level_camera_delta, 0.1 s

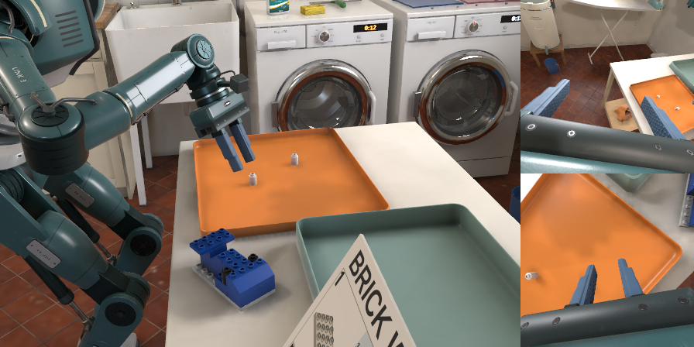R -53 420 875, 37 90 -21, -49 0 -87, 34. L -98 132 1437, 83 50 -26, -32 4 -95, 110. Base. Camera 510, -2 46 89, 100 5 0

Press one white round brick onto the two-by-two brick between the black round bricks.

R510511548500490500500 L500500500 B500500500
